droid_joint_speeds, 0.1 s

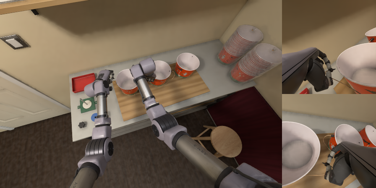R joints 39 -15 57 -21 -89 50, 607 -141 149, -31 29 -91, 67 -61 -42, 0, tips 15 35 109, 21 54 109, 5 45 63, -12 43 56, -28 40 51. L joints 33 -12 61 19 -40 -21, 711 74 152, 29 -29 -91, -89 26 -37, 0, tips 14 -36 108, 21 -54 110, 5 -45 63, -12 -42 56, -28 -41 51. Torso joints 588. Base. Camera 219 -15 859, 41 -10 -91, -24 -97 0

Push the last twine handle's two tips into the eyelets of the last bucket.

[0.06, -0.02, -0.09, -0.10, 0.05, 0.12, 1.00, -0.005, -0.044, 0.035, 0.005, 0.031, 0.036, 0.000, 0.010, -0.016, 0.000, 0.000, 0.000, 0.000, 0.000, 0.000, 0.13, -0.05, -0.38, -0.05, 0.51, 0.27, 1.00, 0.000, 0.000, 0.000, 0.000, 0.000, 0.000, 0.000, 0.000, 0.000, 0.000, 0.000, 0.000, 0.000, 0.000, 0.000, 0.000, 0.000, 0.000, 0.00]
